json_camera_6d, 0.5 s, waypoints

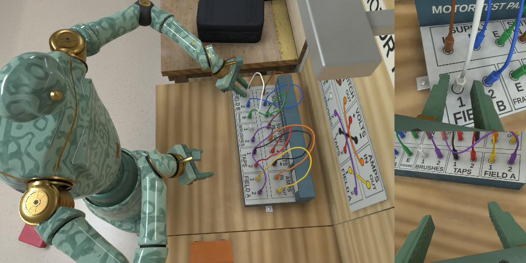R 21 100 952, 63 4 77, 41 83 -38, 70. L 183 -157 1166, 72 49 50, -36 87 -34, 28. Base. Camera 1109, -8 -39 -92
{"right": {"position": [0.021, 0.100, 0.952], "rotation": [0.657, -0.559, -0.507, 0.412, 0.828, -0.379], "gripper": 0.070}, "left": {"position": [0.183, -0.157, 1.166], "rotation": [0.600, -0.063, -0.798, -0.357, 0.871, -0.337], "gripper": 0.028}, "base": [0.000, 0.000, 0.000]}

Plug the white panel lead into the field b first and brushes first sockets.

{"right": {"position": [0.020, 0.100, 0.952], "rotation": [0.657, -0.559, -0.507, 0.412, 0.828, -0.379], "gripper": 0.070}, "left": {"position": [0.183, -0.158, 1.166], "rotation": [0.598, -0.058, -0.800, -0.365, 0.869, -0.335], "gripper": 0.000}, "base": [0.000, 0.000, 0.000]}
